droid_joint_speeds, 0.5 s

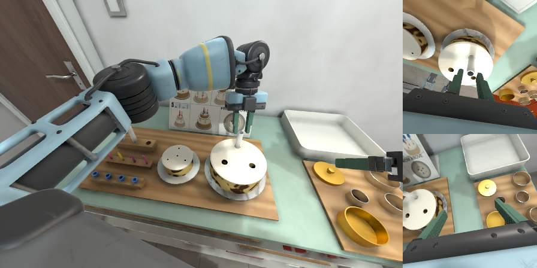R joints 101 63 -47 135 70 -93 54, 481 -263 226, 60 10 -80, 16 -99 -1, 110. L joints 128 6 -89 55 -68 100 -105, 570 17 179, -25 -12 -96, 39 -92 1, 30. Torso joints 366. Base. Head 20 43. Camera 207 28 473, 69 25 -68, 34 -94 0

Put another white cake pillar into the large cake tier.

[0.00, 0.00, 0.00, 0.00, 0.00, 0.00, 0.00, 0.00, 0.09, 0.45, 0.05, 0.52, -0.02, 0.05, 0.09, 0.72, 0.000, 0.000, 0.000, 0.000, 0.00, 0.00]
